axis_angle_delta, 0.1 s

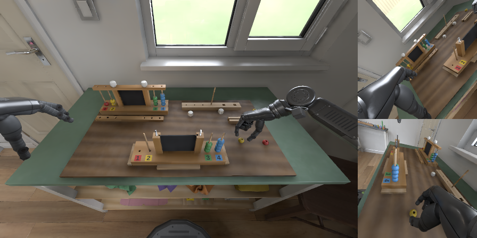R 478 -272 50, -31 18 -93, 49 87 1, 19, tips 15 23 125, 15 71 126, 7 43 74, -10 40 66, -21 39 59. L 355 333 223, 0 0 -100, -97 26 0, 96, tips 15 12 123, 21 -106 124, 4 -106 125, -13 -107 122, -28 -104 102. Base. Head 0 37. Camera 159 0 487, 69 0 -72, 0 -100 0

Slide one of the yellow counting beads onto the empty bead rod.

right position: -0.1 0.0 -1.6; gripper: 1.9; thumb: 0.0 0.0 0.0; index: 0.0 0.0 0.0; middle: 0.0 0.0 0.0; ring: 0.0 0.0 0.0; little: 0.0 0.0 0.0
left position: 0.0 0.0 0.0
base: 0.0 0.0 0.0
